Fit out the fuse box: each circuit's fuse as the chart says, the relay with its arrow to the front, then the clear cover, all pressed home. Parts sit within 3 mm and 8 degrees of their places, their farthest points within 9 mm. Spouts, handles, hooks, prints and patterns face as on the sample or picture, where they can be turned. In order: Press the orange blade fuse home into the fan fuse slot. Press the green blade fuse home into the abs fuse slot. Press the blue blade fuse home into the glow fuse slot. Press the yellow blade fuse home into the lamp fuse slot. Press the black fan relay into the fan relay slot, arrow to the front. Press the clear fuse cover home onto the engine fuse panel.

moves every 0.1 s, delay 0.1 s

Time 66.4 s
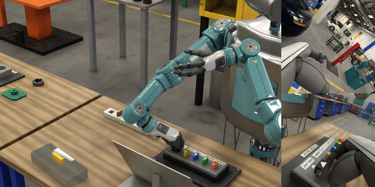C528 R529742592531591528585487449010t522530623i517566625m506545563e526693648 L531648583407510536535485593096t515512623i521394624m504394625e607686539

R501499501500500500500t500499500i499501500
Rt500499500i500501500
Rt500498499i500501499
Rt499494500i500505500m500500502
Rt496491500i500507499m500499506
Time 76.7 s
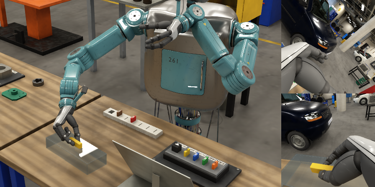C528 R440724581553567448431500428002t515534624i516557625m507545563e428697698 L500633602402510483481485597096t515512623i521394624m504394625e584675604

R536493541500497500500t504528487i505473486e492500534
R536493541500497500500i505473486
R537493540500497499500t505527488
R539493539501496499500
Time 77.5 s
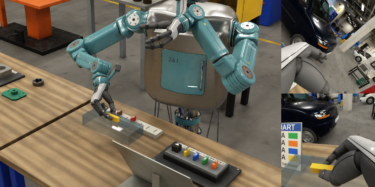C528 R473718612556567452436499423001t515535623i517557625m507545563e427700716 L500633602402510483481485597096t515512623i521394624m504394625e584675604

R554499498
R553499488500499499500
R551500481
R549501476500499500500e536521454
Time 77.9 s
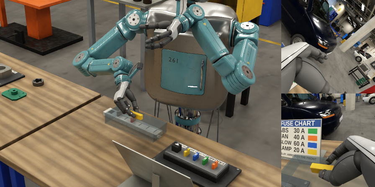C528 R493718611557567453437500423001t515535623i517557625m507545563e435710705 L500633602402510483481485597096t515512623i521394624m504394625e584675604

R548501474e537514455
R547501474e540511459
R548501475e542508463
R548501475e542504465
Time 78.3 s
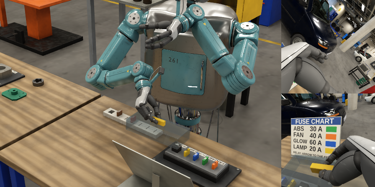C528 R514718601558567453437500422001t515535623i517557625m507545563e452717687 L500633602402510483481485597096t515512623i521394624m504394625e584675604

R547501474e542500468
R547501474e542498471
R545502476e541495475
R537508481e533496483
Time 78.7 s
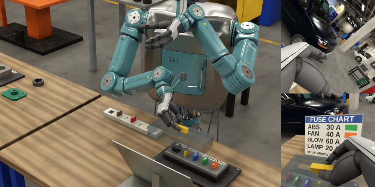C528 R534719590558567453437500422001t515535623i517557625m507545563e470718673 L500633602402510483481485597096t515512623i521394624m504394625e584675604

R526513486t506528488
R514518492
R505518497
R501512499
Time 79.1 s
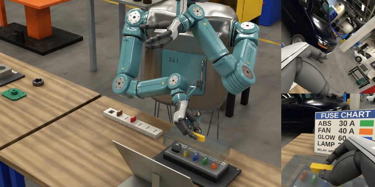C528 R547724583558567453437500422001t515535624i517557625m507545563e481717668 L500633602402510483481485597096t515512623i521394624m504394625e584675604

R499504500
hold
hold
hold
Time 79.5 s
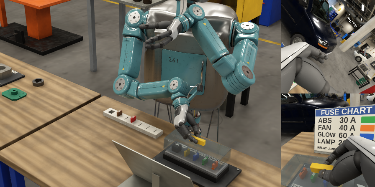C528 R547727583558567453437500422001t515535624i517557625m507545563e481718669 L500633602402510483481485597096t515512623i521394624m504394625e584675604

R500503501501502500500t506531485i505470484
R500507501501504500500t507532484i506469483
R501510501501504500500
R500510501
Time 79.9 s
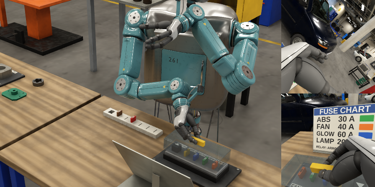C528 R547729583556567452435501424001t516535623i516557625m507545563e483719670 L500633602402510483481485597096t515512623i521394624m504394625e584675604

R500510500
R499510500
R499511500
R498511500
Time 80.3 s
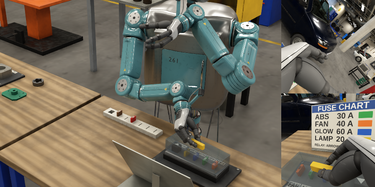C528 R547731584556567451434500425001t518534624i516557625m507545563e483720671 L500633602402510483481485597096t515512623i521394624m504394625e584675604

R498511499t503532484
R499511499
hold
hold
R499505500t501533484e498498498
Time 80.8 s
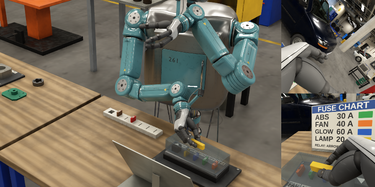C528 R547732583556566450434500425002t518534624i516556624m507545563e483721672 L500633602402510483481485597096t515512623i521394624m504394625e584675604

R499500500
R499496499
R500492499
R500491500
